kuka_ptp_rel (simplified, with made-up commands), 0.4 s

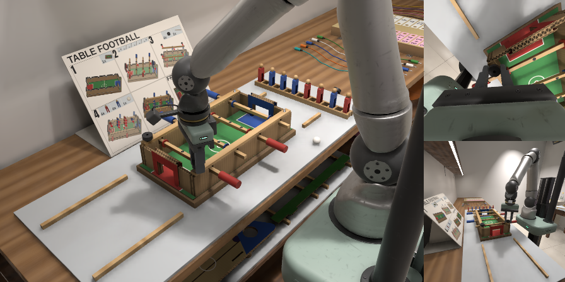R joints -17 10 9 126 -3 44 146, 383 168 113, 0 0 -100, 89 -46 0, 25. Torso joints 430. Base. Camera -188 711 715, 57 -59 -57, -74 -67 -4

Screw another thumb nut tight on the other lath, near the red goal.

PTP_REL {A1 0.02, A2 0.04, A3 0.00, A4 -0.05, A5 0.04, A6 0.02, A7 0.79}
GRIP(40.5)
